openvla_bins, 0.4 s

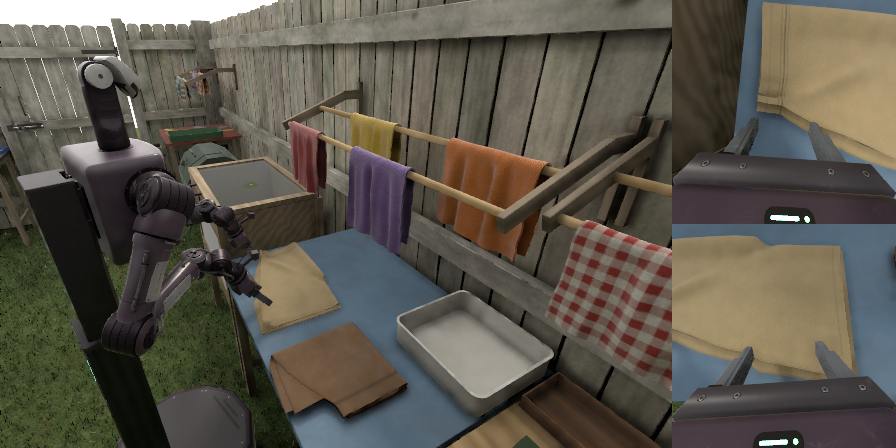R -250 241 1208, 49 59 64, 54 37 -76, 85. L -348 121 1475, 39 71 58, 47 39 -79, 69. Base. Camera 811, -1 -90 -44

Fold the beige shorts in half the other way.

128 128 128 128 128 128 198 128 139 106 128 138 133 161 150 126 139
